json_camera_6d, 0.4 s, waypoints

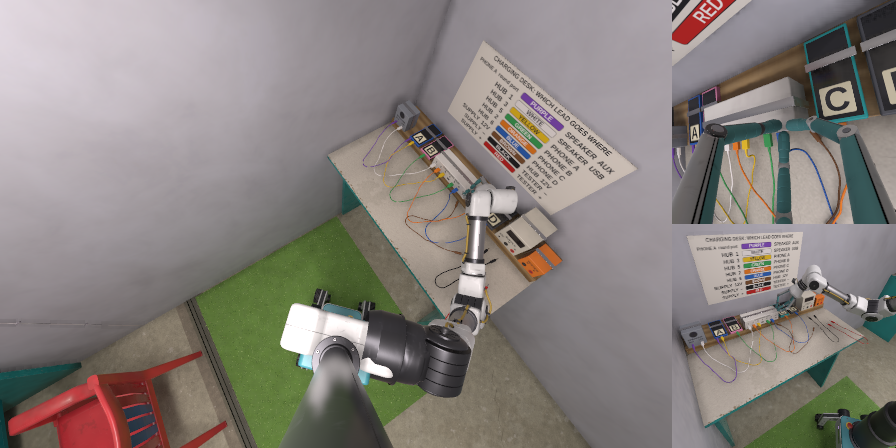R 574 -144 1143, 15 -25 96, -18 94 27, 6, tips 0 -10 199, 8 5 199, -8 4 199. Base. Camera 1142, -1 -36 -93
{"arm": {"position": [0.574, -0.144, 1.143], "rotation": [0.971, 0.216, -0.098, -0.183, 0.945, 0.272], "gripper": 0.006, "thumb": [0.000, -0.010, 0.199], "index": [0.008, 0.005, 0.199], "middle": [-0.008, 0.004, 0.199]}, "base": [0.000, 0.000, 0.000]}

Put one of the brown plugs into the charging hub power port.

{"arm": {"position": [0.512, -0.070, 1.147], "rotation": [0.787, 0.574, -0.224, -0.397, 0.750, 0.530], "gripper": 0.022, "thumb": [0.000, -0.018, 0.199], "index": [0.015, 0.009, 0.199], "middle": [-0.015, 0.008, 0.199]}, "base": [0.000, 0.000, 0.000]}
